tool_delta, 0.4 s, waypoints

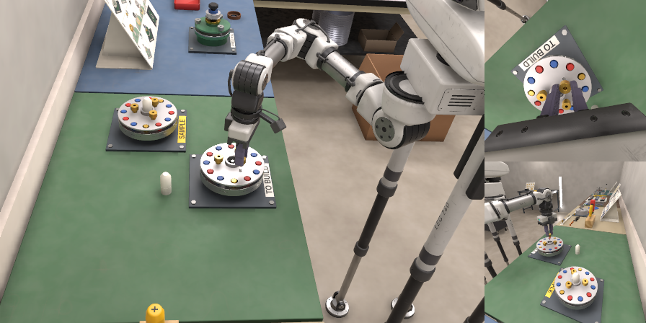R 59 755 892, 0 100 0, -30 0 -95, 22. Base. Camera 1729, 5 65 76, 100 -8 0

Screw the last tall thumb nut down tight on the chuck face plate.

R500498511500500498478 B500500500
